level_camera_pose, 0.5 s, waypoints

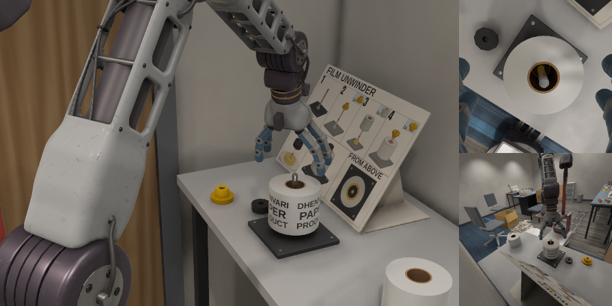R 131 510 1123, 14 97 21, 86 -1 -50, 121, tips 19 -68 146, 18 69 147, -18 70 146, -18 -69 147. Base. Camera 691, 0 41 91, 100 0 0
R533627531514597521586499450121t500500500i500500500m500500500r500500500 B500500500

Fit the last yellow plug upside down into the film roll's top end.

R513622549529563572593499463120i500499500m500499500
